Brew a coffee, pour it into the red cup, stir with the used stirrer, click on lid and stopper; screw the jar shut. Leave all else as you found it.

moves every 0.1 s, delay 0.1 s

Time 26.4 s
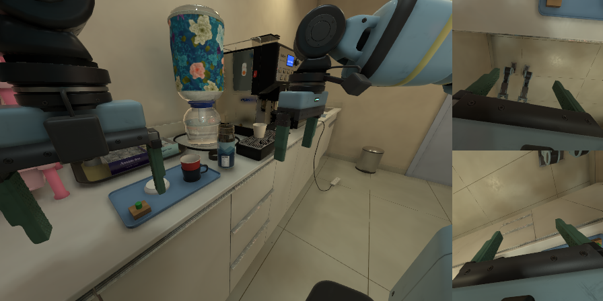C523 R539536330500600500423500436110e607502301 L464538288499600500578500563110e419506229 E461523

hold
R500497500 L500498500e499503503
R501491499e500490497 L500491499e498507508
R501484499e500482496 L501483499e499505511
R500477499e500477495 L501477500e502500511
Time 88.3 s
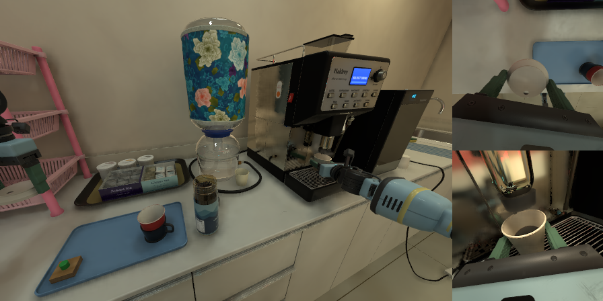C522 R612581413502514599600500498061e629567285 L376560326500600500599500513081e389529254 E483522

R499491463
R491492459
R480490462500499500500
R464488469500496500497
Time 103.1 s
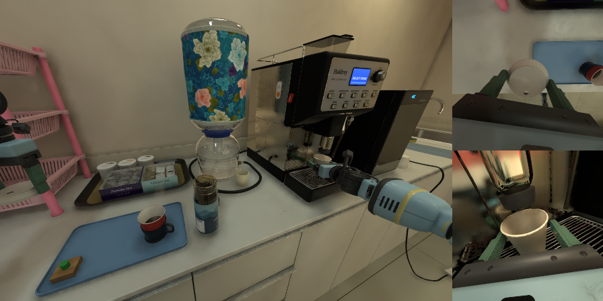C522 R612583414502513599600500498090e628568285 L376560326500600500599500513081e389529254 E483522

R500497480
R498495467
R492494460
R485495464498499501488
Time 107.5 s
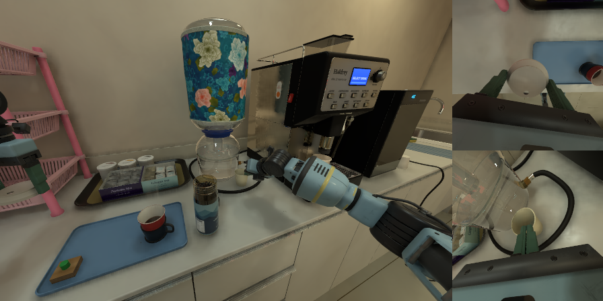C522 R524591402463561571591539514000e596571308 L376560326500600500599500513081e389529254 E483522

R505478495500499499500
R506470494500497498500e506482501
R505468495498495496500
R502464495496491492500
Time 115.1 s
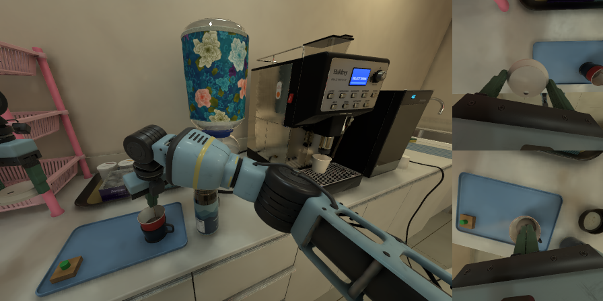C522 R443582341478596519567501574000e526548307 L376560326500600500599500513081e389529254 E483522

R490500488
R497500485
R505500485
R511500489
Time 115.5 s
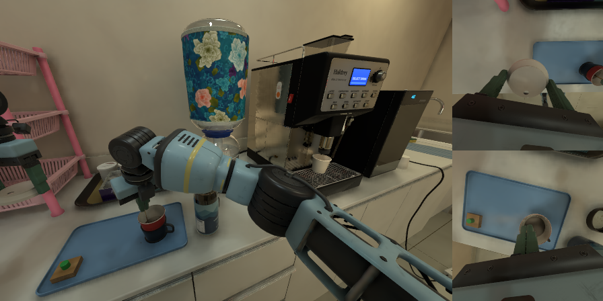C522 R441582335478596520567500574000e526548307 L376560326500600500599500513081e389529254 E483522

R515500496
R516500503
R512500510
R507500514
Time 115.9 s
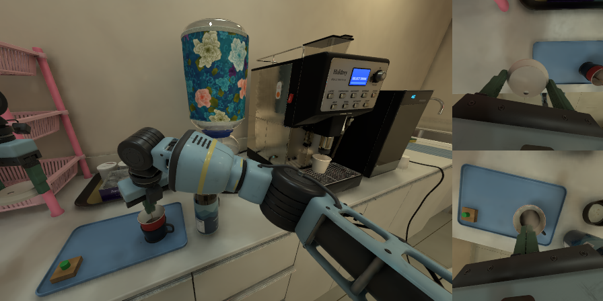C522 R447582336478596520567500574000e532549310 L376560326500600500599500513081e389529254 E483522

R499500515
R492500514
R488498507
R488493499
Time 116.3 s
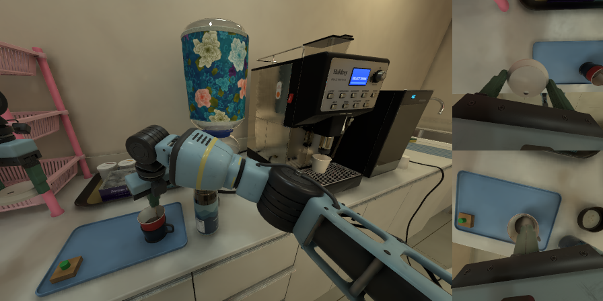C522 R445582341478596519567501574000e528548308 L376560326500600500599500513081e389529254 E483522

R494484493
R502475490e504484499
R507464493
R507457499
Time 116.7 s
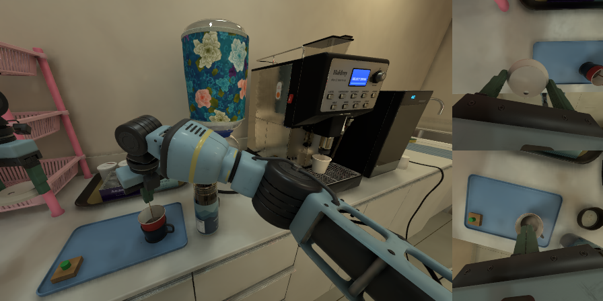C522 R444574339478596520567500574000e527545307 L376560327500600500599500513081e389530254 E483522

R505463501
R503471501
R502485501
R501495500
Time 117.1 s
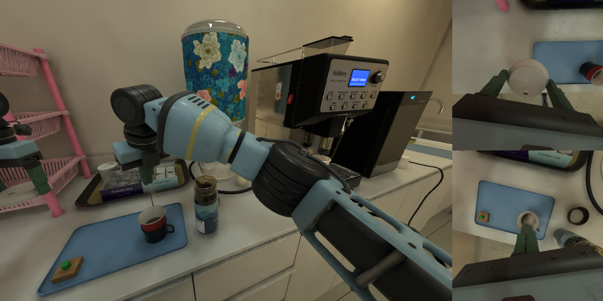C522 R446560339478596520567500574000e526536305 L376561327500600500599500513081e389530254 E483522

hold
hold
R509498511502503502500
R520496523503506505500
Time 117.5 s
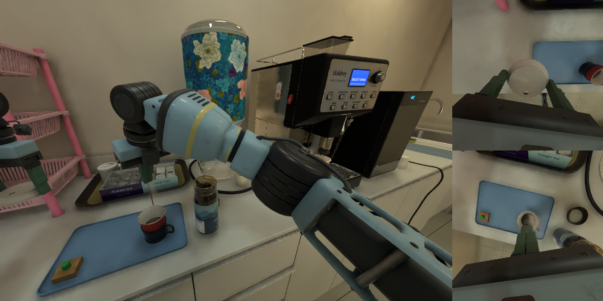C522 R448559341477595521568500573000e528536306 L376561327500600500599500513081e389530254 E483522

R531496534503509507500
R538496540504511509500
R542497542505512510500e547508516 Le501500500
R544498541505511510500e549507513
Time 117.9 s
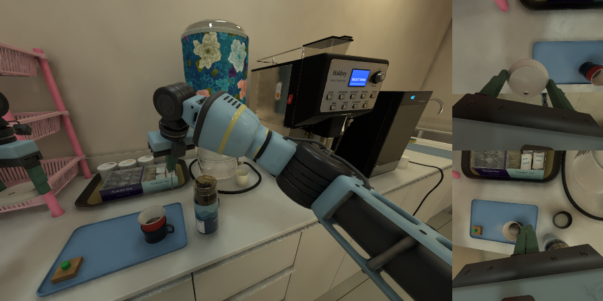C522 R463557356469590531578505562000e545538313 L376560326500600500599500513081e389529254 E483522

R546501539504511509500e545512510
R546501538504511509500e543514507 L502499500
R547506537504511508500e543514504 L510505501500499500500
R548508535504510508500 L521509503499498500500
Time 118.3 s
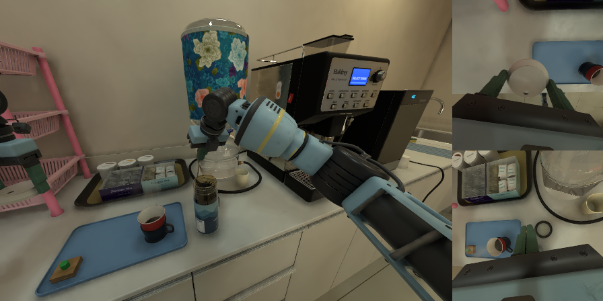C522 R483557373464584542586513549000e564543316 L378560326500600500599500513081e389529253 E483522

R549508533504509508500 L533511504500497500500
R550511532504509507500 L542516505500496500500
R551512531504509507500 L546517505500496500500
R550514529504509507500 L547517506500496500500e505504507
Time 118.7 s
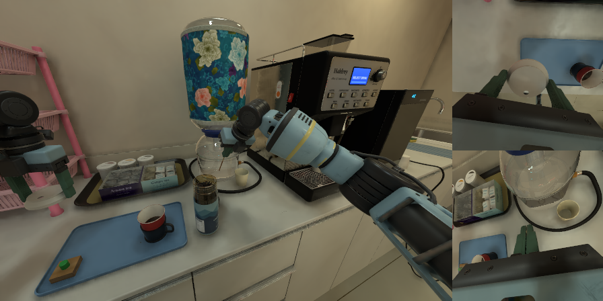C522 R505561387461576552590520537000e581550315 L395566328500600500598500519081e388532254 E483522

R550516527504508506500 L548518506500496500500e507504507
R547515525503507506500 L547517505500496499500e509504510
R538512519502506505500 L545517505500496499500
R526508513502505504500 L541515505500496500500
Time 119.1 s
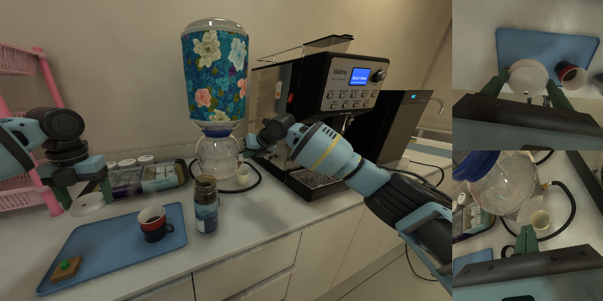C522 R523567397461571559592526529000e591556312 L412573330500600500597500524081e391534257 E483522

R513505507 L532512503500497500500
L522508503
L511504502
hold
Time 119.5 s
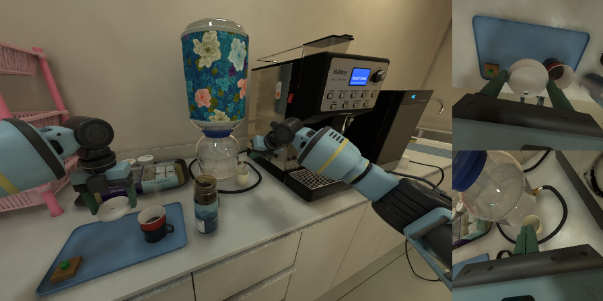C522 R528569399461569561592528527000e596558311 L425578332500600500596500527081e395536261 E483522

hold
hold
R499510500501504503500 L512502503500500500490
R498521500503507506500 L525503507500500500490
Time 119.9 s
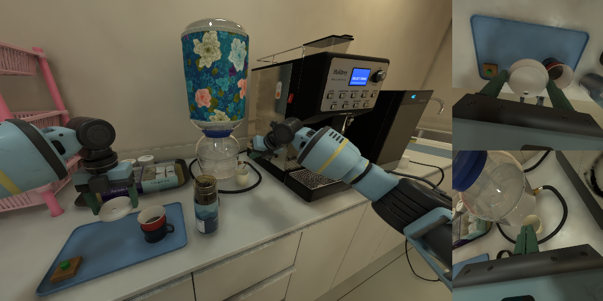C522 R528570399461568562592530525000e596559310 L427578333500600500596500527081e397536262 E483522

R498529501504508507500 L534505510500500500490e521499513
R497528501504508507500 L536505511
R496523501503507505500 L529507509
R497517501501504503500 L521510506
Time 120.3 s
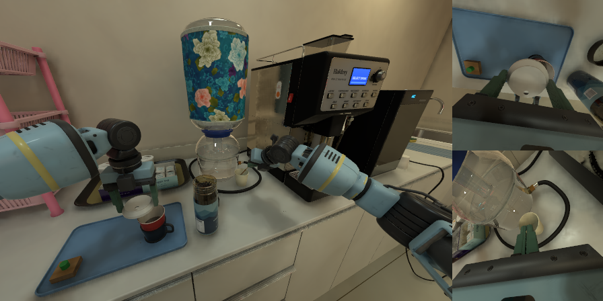C522 R526582399463561570592537516000e599567308 L441580336500600500596500527081e406536268 E483522

R497515502 L511512503
R497515503 L506513501
R498513503 L502513501
R498512502500500500528 L501512500500500500510
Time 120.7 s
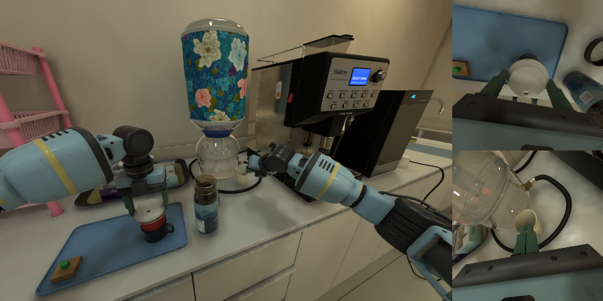C522 R525588400463561570591538515000e598569308 L445586337500600500596500527081e408539270 E483522

R498508501 L500508500
hold
hold
R501498499 L500498500
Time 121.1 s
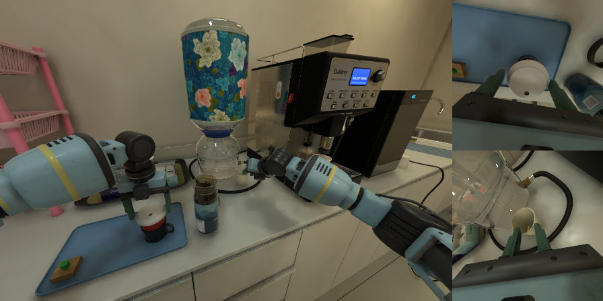C522 R525590401463561570591538515028e598570308 L445588337500600500596500527091e408540270 E483522

R505491491 L500489500
R507484482e517491494 L500482500500500500493
R504481479502500500500 L500485499
R498484481503498500500 L500493499500500500483e501493500
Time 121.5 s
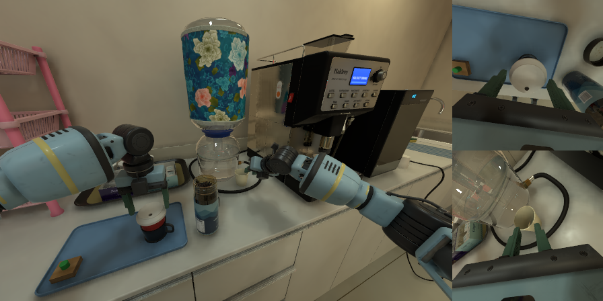C522 R527584395463560571591538515028e603567306 L445582337500600500596500527084e408538270 E483522

R492487487509493500500 L500497500
R488491492516488499500 L500499501500500500480
R483495495522485499500
R477494496526482499500 L500500500500500500490
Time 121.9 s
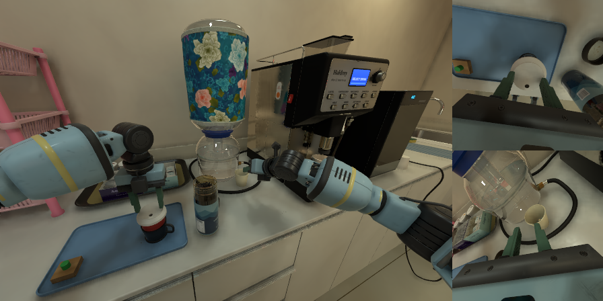C522 R522580391453544576588531537028e608570303 L445582338500600500596500528050e409537270 E483522

R472496496527481499500
R470497497527481499500
R471495496527481499500
R474492493527481499500
